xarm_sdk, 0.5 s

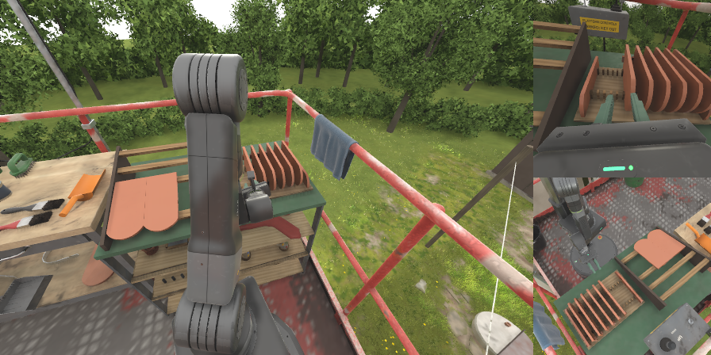R 448 -261 153, 89 -25 -39, -19 -96 18, 30. Base. Camera -95 -41 693, 67 -36 -65, -47 -88 0
arm.set_servo_cartesian([448.1, -260.9, 152.7, 154.9, -64.5, 11.7])
arm.set_gripper_position(233)
base.move(0.0, 0.0, 0.0)

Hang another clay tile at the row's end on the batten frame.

arm.set_servo_cartesian([446.1, -293.5, 108.6, 180.4, -67.4, -12.2])
base.move(0.0, -0.1, 0.0)
